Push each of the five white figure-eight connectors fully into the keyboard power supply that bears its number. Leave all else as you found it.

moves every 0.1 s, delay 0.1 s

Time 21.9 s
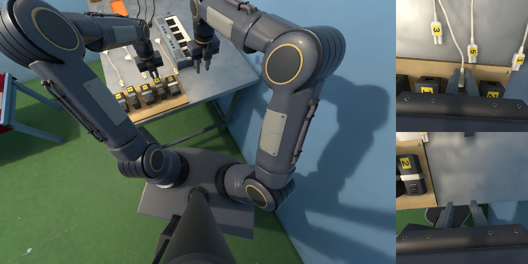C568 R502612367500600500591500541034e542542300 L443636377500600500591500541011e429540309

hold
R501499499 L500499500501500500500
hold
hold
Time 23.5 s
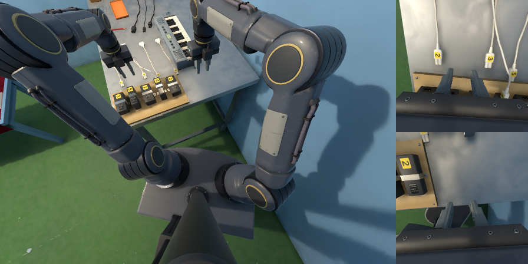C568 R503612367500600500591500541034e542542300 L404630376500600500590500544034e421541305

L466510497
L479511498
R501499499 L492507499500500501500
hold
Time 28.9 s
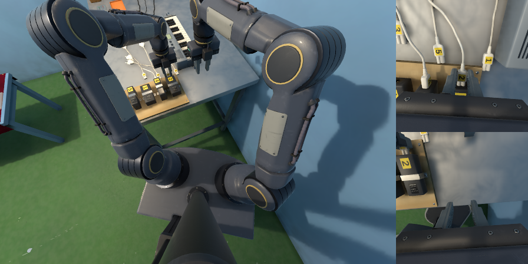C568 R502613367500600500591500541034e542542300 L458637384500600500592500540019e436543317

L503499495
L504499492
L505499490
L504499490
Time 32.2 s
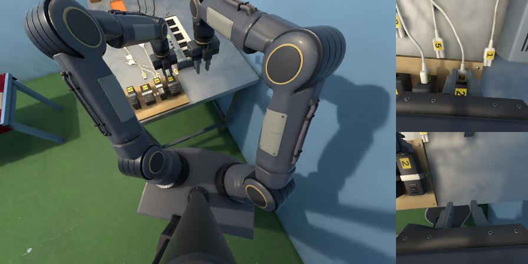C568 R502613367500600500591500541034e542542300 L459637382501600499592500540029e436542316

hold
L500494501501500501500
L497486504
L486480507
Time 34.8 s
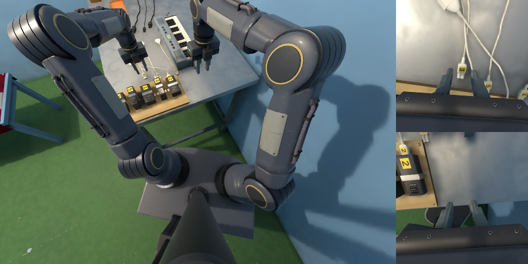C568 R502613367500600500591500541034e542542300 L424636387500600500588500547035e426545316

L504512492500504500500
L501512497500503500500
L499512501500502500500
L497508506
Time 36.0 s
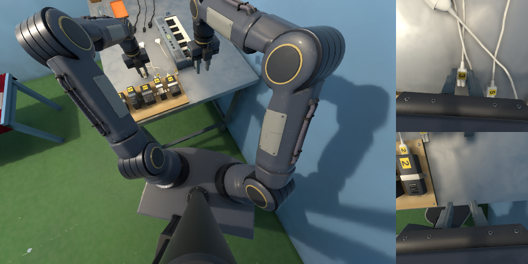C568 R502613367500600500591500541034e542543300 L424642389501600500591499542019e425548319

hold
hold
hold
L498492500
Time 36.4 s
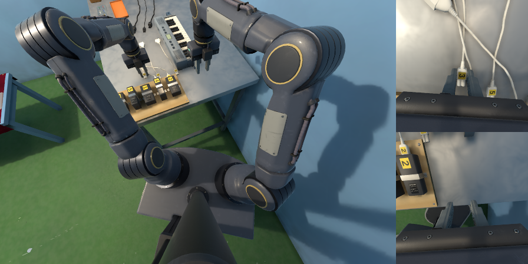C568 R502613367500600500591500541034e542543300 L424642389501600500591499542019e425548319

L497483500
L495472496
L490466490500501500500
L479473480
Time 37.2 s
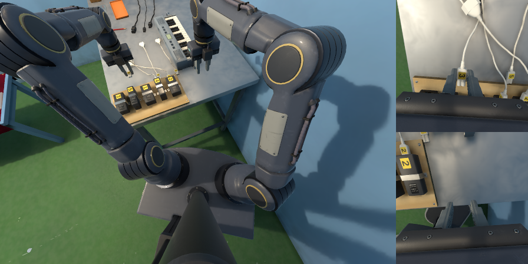C568 R503613367500600500591500541034e542542300 L405630374500600501591499541019e421540304

L466507469
L475514470500501500500
L487519473
L497514478
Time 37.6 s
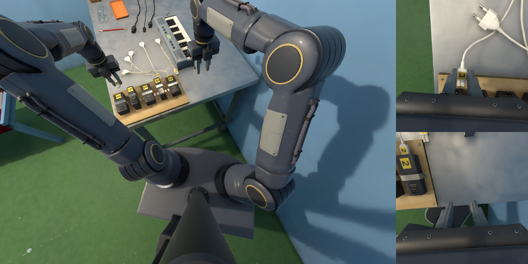C568 R503613367500600500591500541034e542542300 L397635363501600501592499540019e419538298

L502505483
L504500490
hold
L501499499
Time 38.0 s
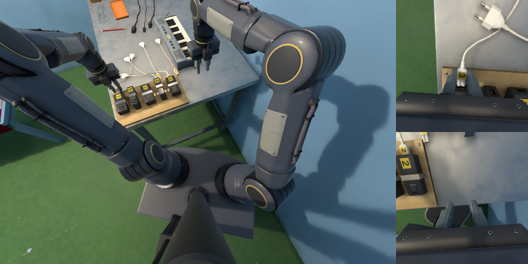C568 R503613367500600500591500541034e542542300 L397637359500600501592499540019e419537295

hold
hold
L501499497
L502499495
L503499492
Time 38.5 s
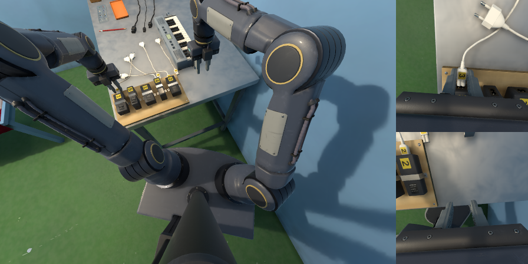C568 R503613367500600500591500541034e542542300 L397637358500600501592499540019e419537294

L504499491
hold
L503498494
hold
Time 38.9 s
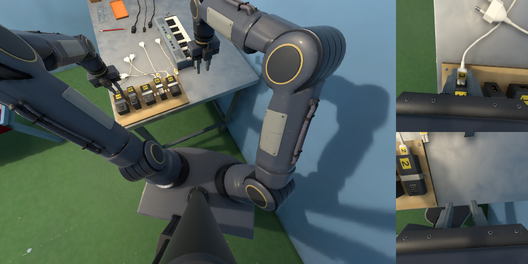C568 R503613367500600500591500541034e542542300 L398637356500600501592499540019e419536293

L501498498
L502498498
L503498495
L504498492
L504499492
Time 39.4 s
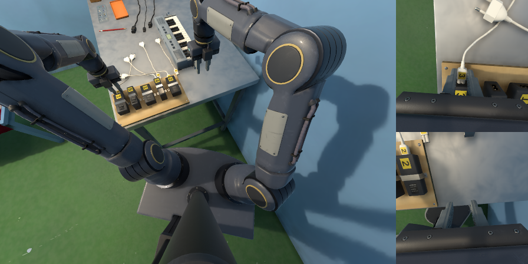C568 R503613367500600500591500541034e542542300 L399637355500600502592499540019e420536291

hold
hold
L501499499500500500500
hold
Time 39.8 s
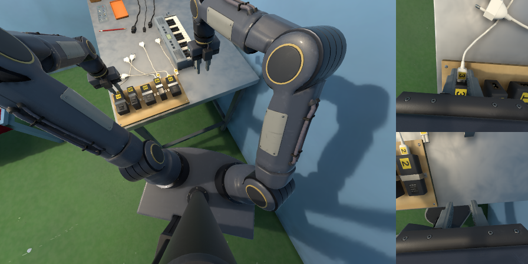C568 R503613367500600500591500541034e542542300 L399637355500600502592499540019e420535291

hold
hold
hold
L501499499500500500510
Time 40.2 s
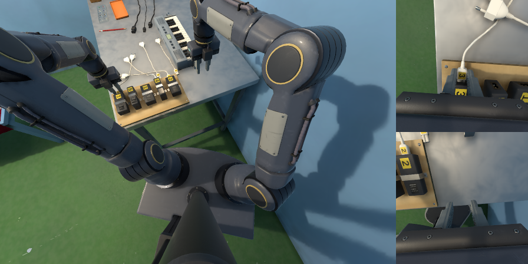C568 R503613367500600500591500541034e542542300 L399637355500600502592499540019e420535291

L501499499500500500507
hold
hold
hold
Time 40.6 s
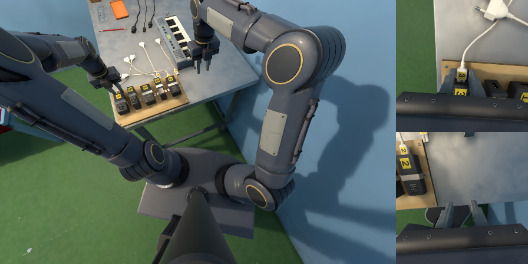C568 R503613367500600500591500541034e542543300 L399637355500600502592499540026e420535291

hold
L499499501499500500500
L498499505498500499500
L497499506499500499474
hold
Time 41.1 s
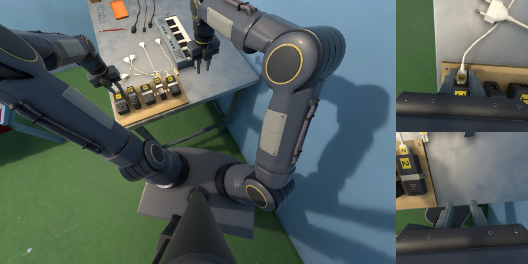C568 R503613367500600500591500541034e542542300 L398637357501600501592499540026e419537294

hold
hold
hold
hold
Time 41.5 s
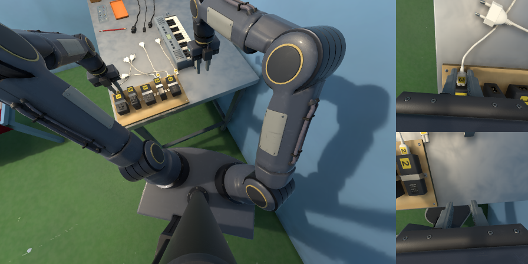C568 R503613367500600500591500541034e542542300 L398637357501600501592499540019e419537294

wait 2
L502499497
L503499495
L504499493
L505499490
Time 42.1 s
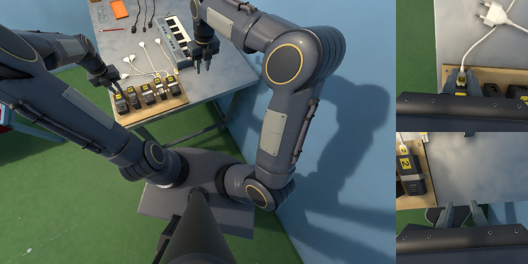C568 R503613367500600500591500541034e542542300 L398637357500600502592499540019e420536292

L505499489
L505500488
L504500490
L504500491
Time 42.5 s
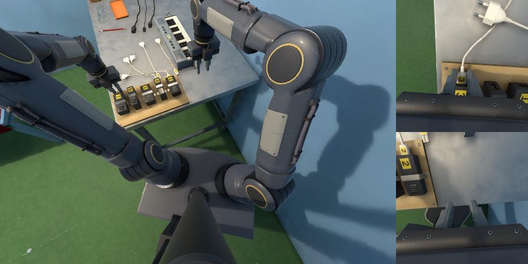C568 R503613367500600500591500541034e542542299 L399637355500600503592499540019e420535290

hold
hold
L502500496
L500500500
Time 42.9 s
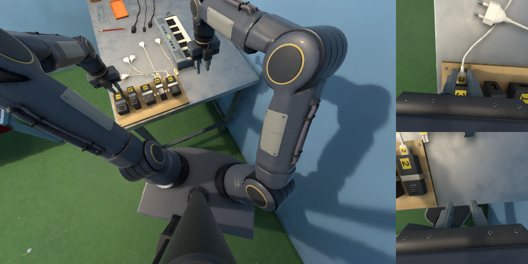C568 R503613367500600500591500541034e542542299 L399637356500600503592499540019e420535291

hold
hold
hold
hold
L500499500500500500513
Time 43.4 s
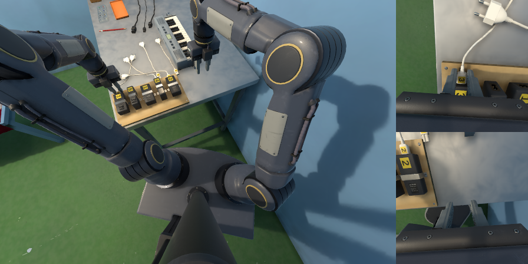C568 R502613367500600500591500541034e542542300 L398637356501600501592499540019e419536293

hold
hold
hold
hold
hold
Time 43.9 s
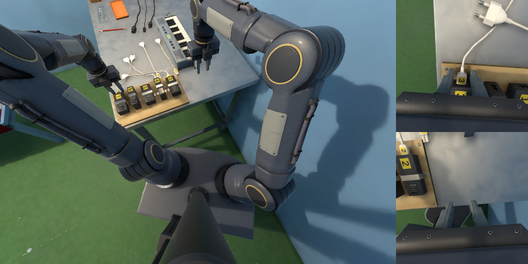C568 R503613367500600500591500541034e542543300 L398637356501600501592499540032e419536293

L501497499
L501490501
L504483505
L515481513500500500503
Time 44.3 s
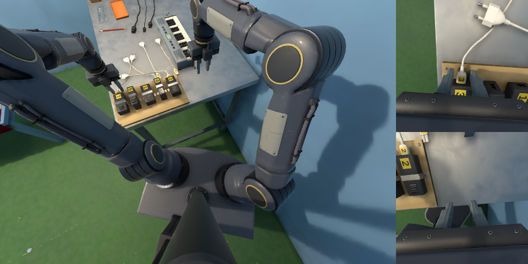C568 R503613367500600500591500541034e542542300 L399634358501600501592499540032e420536292

L527484521500499501500
L537491527500498501500
L543496530500496500500
L544499530500495500500
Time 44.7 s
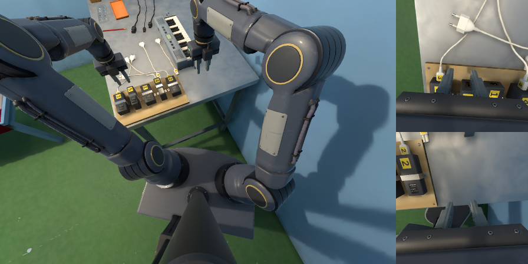C568 R503613367500600500591500541034e542542300 L412630368500600501590499543035e422537298

L543499530500495500500
L543499530500495500500
L544500531500495500500
L540503527500495500500
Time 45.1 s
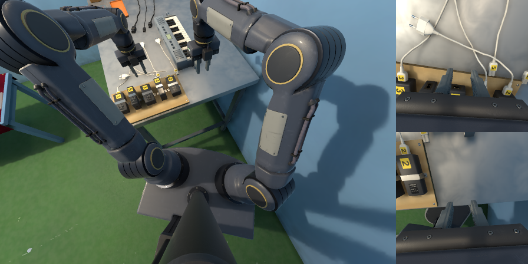C568 R502613367500600500591500541034e542542300 L430630381500600500587500549035e427540309

L536507525500496500500
L526510518500497500500
L516511510501498500500
L507507504
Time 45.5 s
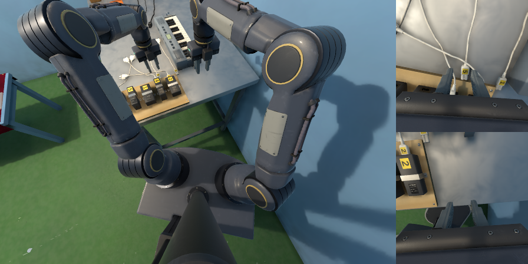C568 R502613367500600500591500541034e542542300 L441634390500600500585500553035e433545318

hold
hold
hold
L505495497497500504491
L508492495495500508500
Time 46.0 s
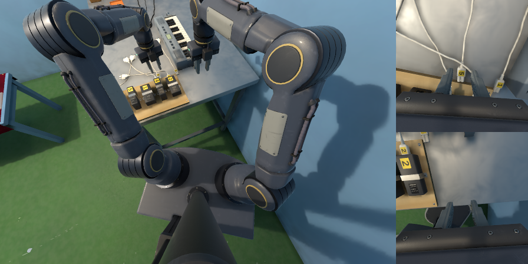C568 R502613367500600500591500541034e542542300 L442634390500600500584500554035e434545319

L510495492495500509500
L507501489496500507500
L504508490497500504500
L501513494
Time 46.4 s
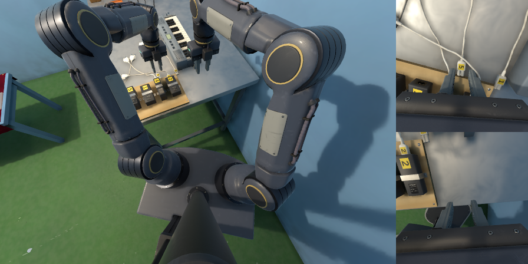C568 R502613367500600500591500541034e542542300 L445634387488599493584514553026e438545320

L499515497
L499513498
L498512498
L498510499
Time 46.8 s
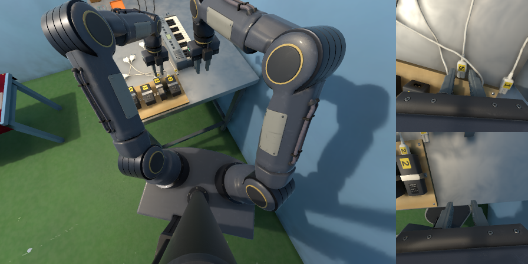C568 R502613367500600500591500541034e542542300 L445639386488599492584514553026e438546322

L497507502502500498500
L495504504504500495500
L494502506505500493500
L493502507504500493500
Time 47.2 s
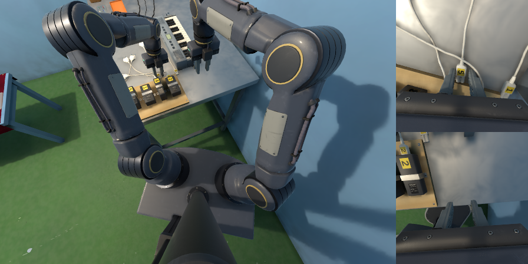C568 R502613367499600500591500541034e542542300 L444642387493600495584509554025e435547322

L494501507504500495500
L496500505503500496500
hold
L500498500501500499500
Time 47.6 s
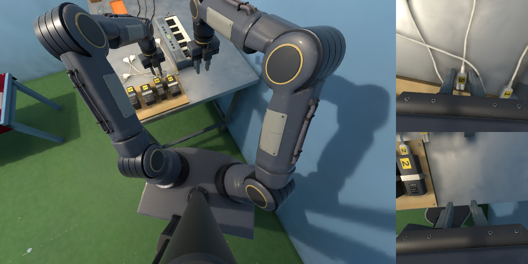C568 R502613367500600500591500541034e542542300 L441643390500600499584501554026e433547321

hold
L501499499500500500474
L501499499500500500500
hold
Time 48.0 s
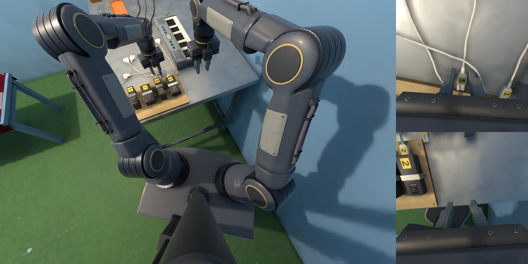C568 R502613367500600500591500541034e542542300 L442643390500600500584500554026e433547321

hold
hold
hold
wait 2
R493499500499501502492 L501495499
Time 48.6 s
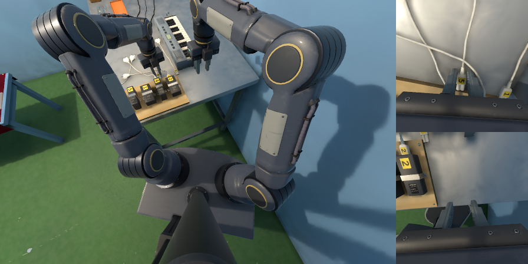C568 R502613367500600500591500541034e542542300 L442642390500600500584500554019e433547321

R483499501499503505500 L501491500
R472499501498505510500 L500485500
R463499502497507514500 L500482500
R457498503497508516500 L500479499501502497500
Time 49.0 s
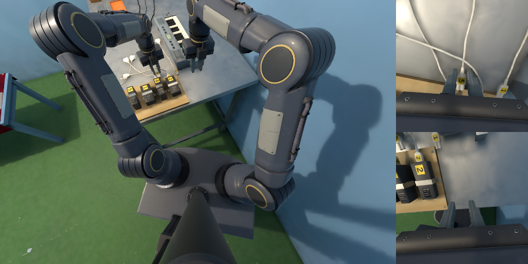C568 R491613368487599497593513534026e540545303 L441637390500600500584500554019e433546319

R453498504497509516500 L499478498502505493500
R452497504498509516500 L496477496504509487500
R451497504497508516500 L495479493505513482500
R451496504497508516500 L492482490505514479500
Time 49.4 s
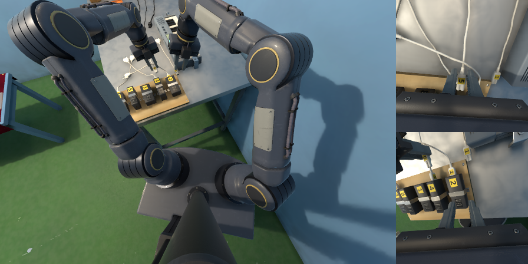C568 R471612370465593496591535521026e536550308 L440629389517598504589483543019e426544313

R451497505497508516500 L490485488505515478500
R451497505498509517500 L488486486506515478500
R452498504498509517500 L488488486506515478500
R457499504497508516500 L490488487506515478500
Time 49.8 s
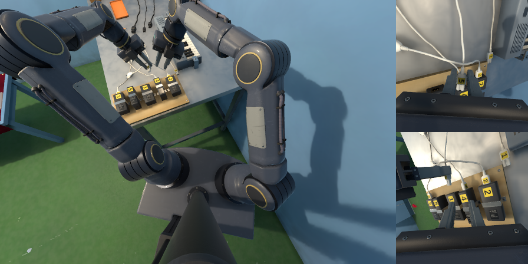C568 R448611373442581498581558507026e532556311 L435623384551586504584449518019e416545308

R462502503497508515500 L492490488506515479500
R472504503498507512500 L495491490505513482500
R482505500499505509500 L497493492504510486500
R493503499500502505500 L499496496502506493500
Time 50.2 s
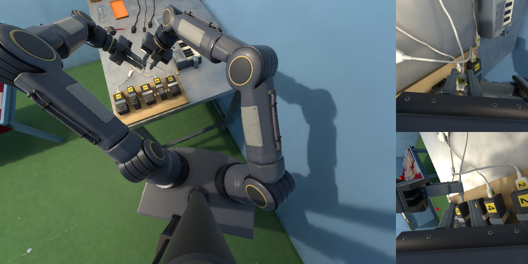C568 R438613374430571501571570498026e530560314 L433619380570571500571430501019e409550308

L500498498
R501499499 L501499499500500500500
hold
R499501499
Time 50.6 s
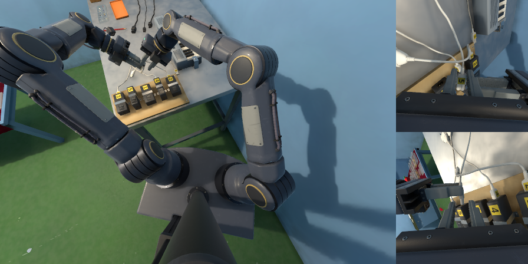C568 R438613374429571501571571499026e530560314 L433619380571571499571429500019e408551309

R494506500
R487513500
R484515500
R486514499
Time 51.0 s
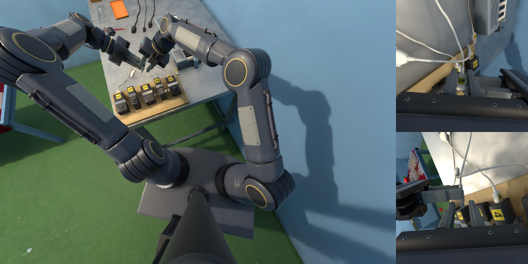C568 R433618374430571501571571499026e526564315 L433620380571571499571429501019e408551309

R492508499
R498502499
hold
R501499499500500500474
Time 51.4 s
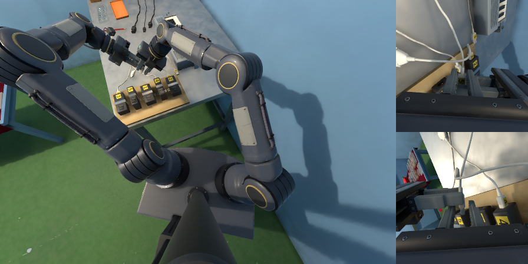C568 R431620374429571501571571499026e524566316 L433620380571571499571429501019e408551309

hold
hold
hold
hold
